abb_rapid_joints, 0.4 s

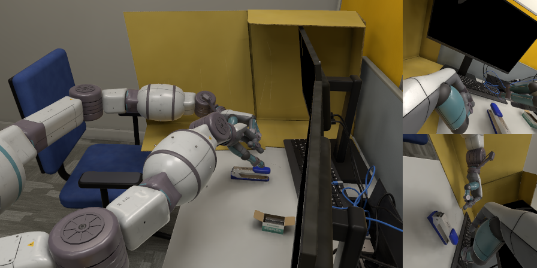R joints 141 -19 -86 59 59 -38 -14, 836 559 97, 71 18 -68, -11 98 15, 29, tips 22 24 153, 22 92 155, 9 55 93. L joints -18 90 59 76 158 -40 -12, 798 693 61, 39 -76 -51, -92 -35 -18, 0, tips 29 -54 100, 26 -59 153, 9 -54 93. Torso joints 110. Camera 866 -420 671, -19 87 -46, 98 22 1
T_ROB_R: MoveAbsJ [140.9,-19.2,-86.3,59.4,59.1,-38.4,-14.5], vmax, fine, tool0;
T_ROB_R: g_MoveTo 29.0;
T_ROB_R: Set_thumb [21.7,24.0,152.9];
T_ROB_R: Set_index [22.0,92.0,154.9];
T_ROB_R: Set_middle [8.9,54.8,93.0];
T_ROB_L: MoveAbsJ [-17.6,90.2,59.1,75.7,157.8,-40.5,-12.5], vmax, fine, tool0;
T_ROB_L: g_MoveTo 0.0;
T_ROB_L: Set_thumb [29.4,-53.8,100.0];
T_ROB_L: Set_index [26.0,-59.3,153.5];
T_ROB_L: Set_middle [8.8,-54.4,93.0];
Set_torso [109.5];

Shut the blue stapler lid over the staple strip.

T_ROB_R: MoveAbsJ [143.2,-17.5,-86.0,62.6,59.8,-40.7,-12.7], vmax, fine, tool0;
T_ROB_R: g_MoveTo 28.9;
T_ROB_R: Set_thumb [21.9,23.7,153.0];
T_ROB_R: Set_index [22.0,92.1,154.9];
T_ROB_R: Set_middle [8.9,54.8,93.1];
T_ROB_L: MoveAbsJ [-17.6,90.1,59.1,75.8,157.8,-40.4,-12.5], vmax, fine, tool0;
T_ROB_L: Set_thumb [29.5,-54.7,99.3];
T_ROB_L: Set_index [25.8,-60.5,153.6];
T_ROB_L: Set_middle [8.8,-54.4,92.9];
